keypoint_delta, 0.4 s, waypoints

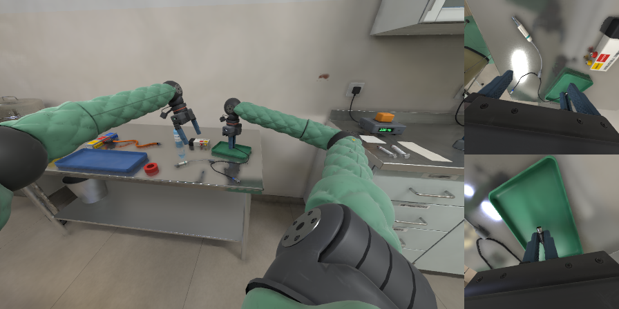R -1 394 751, -3 100 -6, 59 6 81, 11. L -187 303 676, 33 94 -10, 28 1 96, 110. Camera 429, 0 51 86, 100 0 0

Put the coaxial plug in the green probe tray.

R496517497514502523501498504 L500500500
